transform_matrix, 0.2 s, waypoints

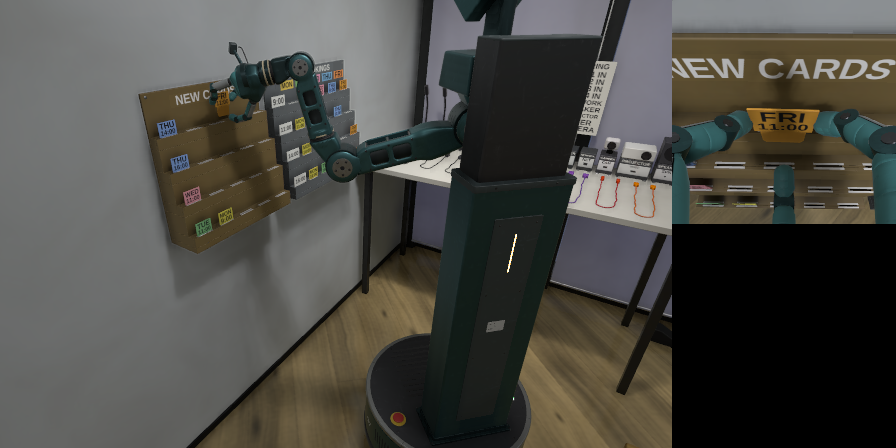R 289 608 1147, 57 59 -57, 42 -81 -41, 54, tips 0 -38 152, 31 18 152, -29 16 151. Base. Camera -862 534 1367, 87 -17 -46, -19 -98 -1
matrix: 0.704 0.419 0.573 0.289 0.003 -0.809 0.588 0.608 0.710 -0.412 -0.571 1.147; gripper: 0.054; thumb: 0.000 -0.038 0.152; index: 0.031 0.018 0.152; middle: -0.029 0.016 0.151
base: 0.000 0.000 0.000

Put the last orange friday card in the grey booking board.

matrix: 0.706 0.416 0.573 0.330 0.005 -0.812 0.583 0.563 0.708 -0.409 -0.576 1.139; gripper: 0.050; thumb: 0.000 -0.036 0.152; index: 0.028 0.016 0.152; middle: -0.028 0.016 0.151
